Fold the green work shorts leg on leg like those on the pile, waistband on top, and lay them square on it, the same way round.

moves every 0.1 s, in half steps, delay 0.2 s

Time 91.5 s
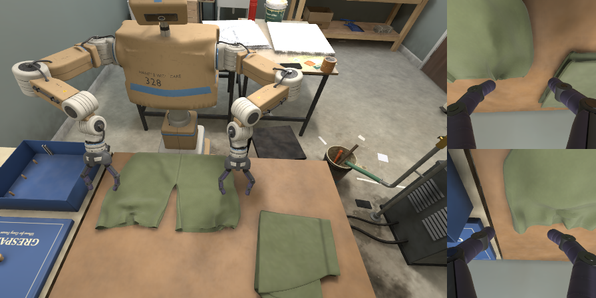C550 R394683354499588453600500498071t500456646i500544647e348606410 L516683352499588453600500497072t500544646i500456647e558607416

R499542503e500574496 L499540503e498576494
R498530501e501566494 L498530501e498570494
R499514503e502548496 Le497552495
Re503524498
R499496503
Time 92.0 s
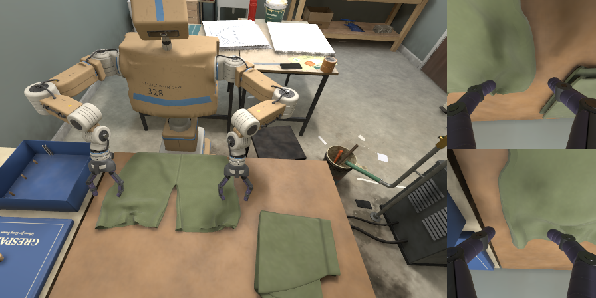C550 R394694354499588453600500498071t500456646i500544647e347624409 L516694352499588453600500497072t500544646i500456647e559626415

hold
hold
R497500481493502500500t500501500i500499500e502498499 L498500482493500500500t500499500i500501500
R494502461487502501500t500504500i500495500e508494497 L497502462487498501500t500496500i500505500e495502496
R494504454484500501500t500501500i500499500e503490498 L497504454482498502500t500499500i500501500e496504498
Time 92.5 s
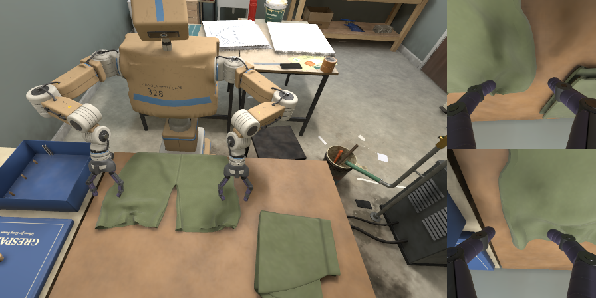C550 R394694353499588452600500498071t500456646i500544647e347627409 L516693350499588452600500497071t500544646i500456647e558629415

R496504460486500500500t500505499i500492499e502494499 L499504458484500501500t500494499i500509499
R496504467487500501500t500501500i500500499e503502498 L499506468488500500500t500499500i500500499
R498508475488500500500i500499500e503510498 L497508473488500500500i500501500
R499514479i500502500 L497512481i500497500
R498516485494500499500 L499516484493500500500i500499500
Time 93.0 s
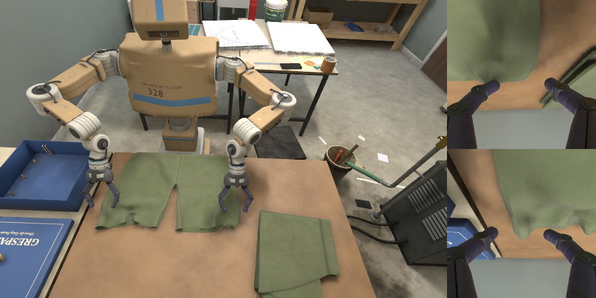C550 R393695343498582443600500497063t500460646i500539646e348625409 L516695340499582443600500498062t500540646i500462646e558630414

R500522488494498499500t500501500 L497520488t500499500
R499528491496500500500 L499526491496500500500
R498532494496500500500 L498532494496500500500
R499534498 L501534497
R497520499 L498520501
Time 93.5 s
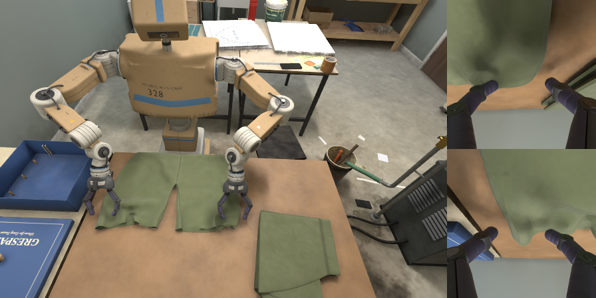C550 R393703338498579439600500497064t500460646i500540646e349631408 L516703335499579439600500498064t500540646i500460646e557636414

hold
Ri500500501 L499500503
Li500499501
hold
hold
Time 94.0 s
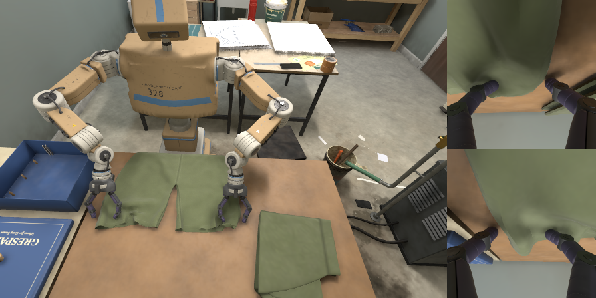C550 R393705338499579438600500498064t500460646i500540646e349633409 L515705335499579438600500498063t500540646i500461646e557638414

Rt500505500i500495500 Lt500495500i500505501
Li500505500
Rt500505500i500495500 Lt500495500i500505500
Rt500505500i500495500 Lt500495500i500505500
Rt500505500i500495500 Lt500495500i500505500
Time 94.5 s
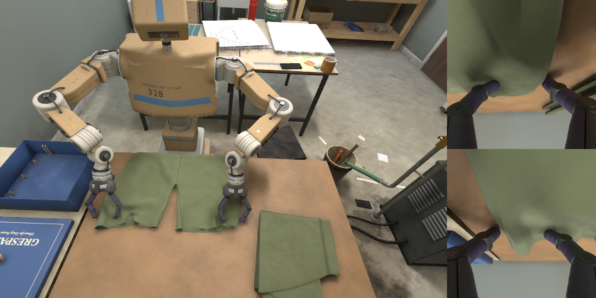C550 R393705338499579438600499498058t500463646i500538647e349633409 L515705335498579438600500498057t500536646i500463647e557638414

Ri500495500 Lt500497500i500505500
Rt500503500i500495500 Li500505500
Ri500495500 Lt500496499i500506499
Rt500506499i500492499 Lt500489497i500515497
Rt500513497i500483496 Lt500483495i500523494
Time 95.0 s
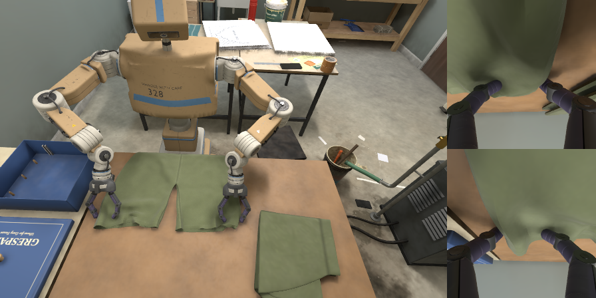C550 R393705338499579438600500498049t500468646i500534647e349633409 L515705335498579438600501498048t500530646i500466646e557638414

Rt500517495i500477494 Lt500488497i500517496
Rt500511497i500485496 Lt500495500i500508499
Rt500514496i500481494 Lt500492499i500511498
Rt500509499i500490498 Lt500491498i500511497
Rt500508499i500491498 Lt500490497i500513496
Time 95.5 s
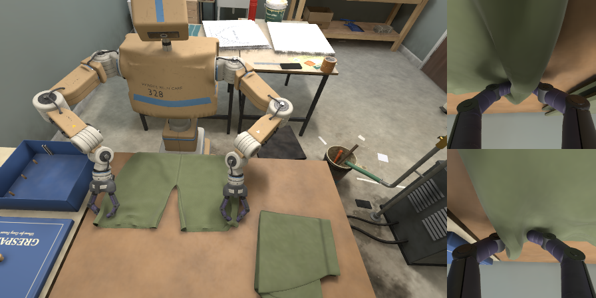C550 R392706338499579438600500498012t500485642i500513642e349633409 L515706335499579438600500498015t500516643i500484643e557638414

R499498503t500512496i500485494 Lt500483493i500522490
Rt500514494i500482492 Lt500481491i500526486
Rt500516492i500478489 Lt500481491i500526486
Rt500518491i500475486 Lt500481490i500527485
Rt500519490i500473485 Lt500481490
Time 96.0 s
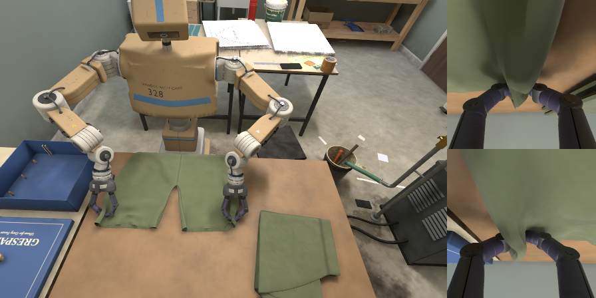C550 R393706338499579438600500498000t500491642i500508642e349633409 L515706335499579438600500498001t500508642i500491642e557638414

Rt500520490 Lt500480489i500528484
hold
Ri500473484
Rt500521489i500472484
hold
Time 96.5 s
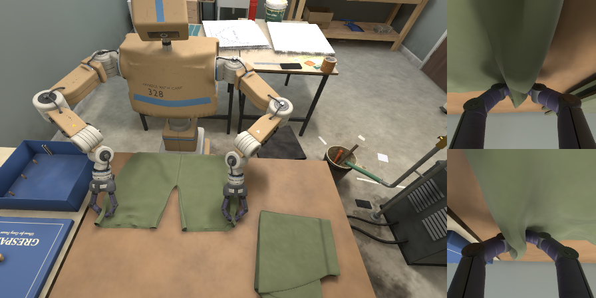C550 R393705338499579438600500498000t500492643i500508642e349633409 L515705335499579438600500498001t500508643i500491642e557638414

R498500501t500521488 L500498500
R495490496i500471483 L502488496498500501500
R490482492498500501500 L506478491
R490478488 L509476485497500499500t500480489i500529483
R490480485497500499500 L509480485497500499500
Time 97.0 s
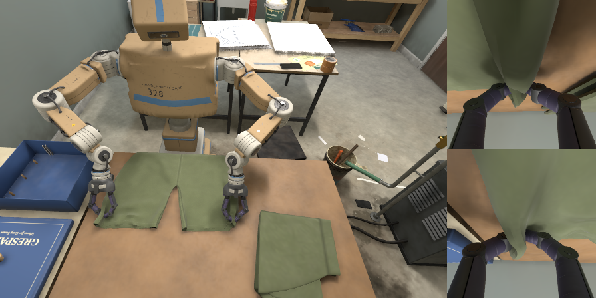C550 R392704337498578438600500498000t500492644i500508643e348632409 L516704334499578438600500498001t500508643i500490643e557637414

R491484482496500500500 L507486481
R491490478 L508490479496500500500
R492496477496500500500 L504494476
R493496474 L504496473496500500500
R492496472496500500500 L504494469496500500500
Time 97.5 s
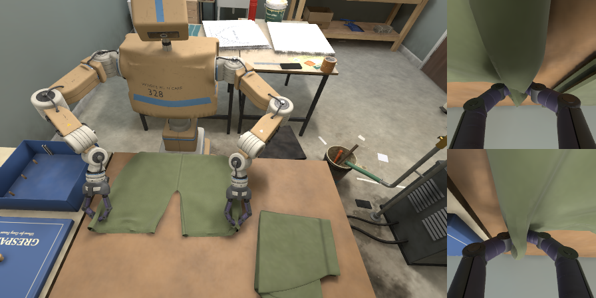C550 R390701332498577436600500497000t500492644i500508643e349631408 L518701329499577436600500498001t500507643i500490643e556636414

R492496469496500500500 L506496468494500499500
R493496467494500499500 L504496465
R495498465494500499500 L502496466496500500500
R495498477 L500494478
L500496496497500499500
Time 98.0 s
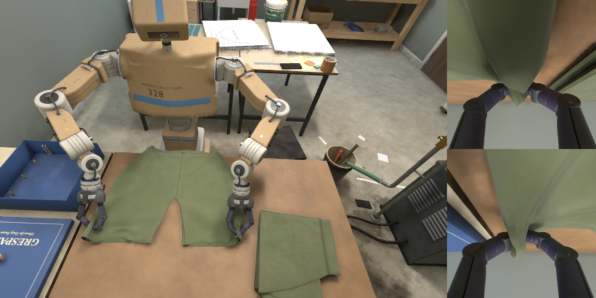C550 R388701323498575434600500497000t500492644i500508643e351632408 L519701320498575434600500498001t500507643i500490643e553637411

hold
hold
hold
hold
L499508503
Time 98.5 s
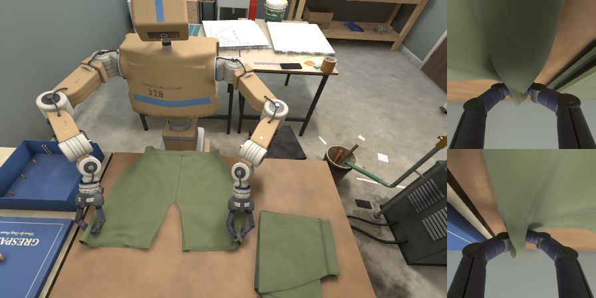C550 R388701321498574433600500498000t500492644i500508643e353632407 L520701318498574433600500498001t500507643i500490643e551637411

L499518503
L499514503t500489494i500519491
Lt500507500i500499500
Lt500519503i500484504
Lt500521503i500480504
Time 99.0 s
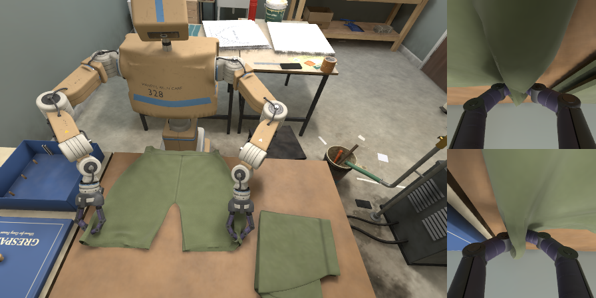C550 R388701321498574433600500498000t500492644i500508643e353632407 L520704318498574433600500498001t500508643i500490643e551638411

Lt500515502i500482503
Lt500505501i500492501
Li500499500
L498492504t500501500i500499500
L497472507501506494500e493478493
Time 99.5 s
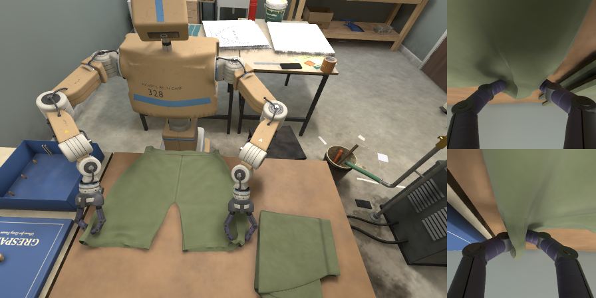C550 R388701321498574433600500497000t500492644i500508643e353632407 L520704318498574433600500498041t500529646i500471647e551639411

L499450510504512488500t500502500i500498500
R499496503500498500500 L500440514506514487500
L497442518508516486500t500502500i500498500
R498496504499498498500 L497448518508518486500
L496452517506520484500t500502500i500498500
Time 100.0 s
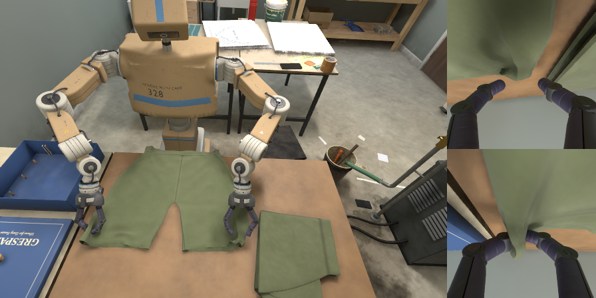C550 R388701321499574433600500498000t500492644i500508643e353632407 L520694320499576435599493490045t500531646i500470647e552632410

L496460519508520483500
L493466523508520483500
R499496503500498500500 L489470528508522483500
L486470530510524482500t500501500i500499500
R499496503497498499500 L483470530510526482500
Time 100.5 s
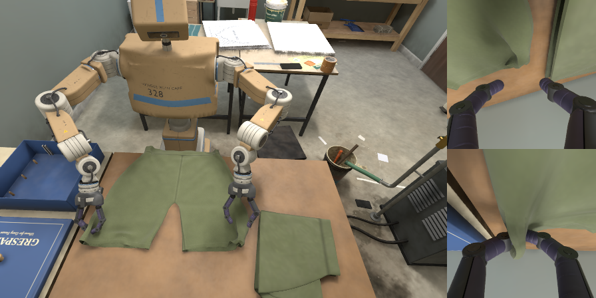C550 R388701321500574433600499500000t500492644i500508643e352632407 L518684326499581441593479469048t500533646i500468647e552623410

L480470532510526482500t500501500i500499500
R497498502500498500500 L478472536510526482500i500499500
R497496502500498500500 L474474538510528482500t500501500i500499500e477462493
L471474537510530482500e477454498
R499496503499498498500 L470474538511530484500t500501500i500499500e475458497
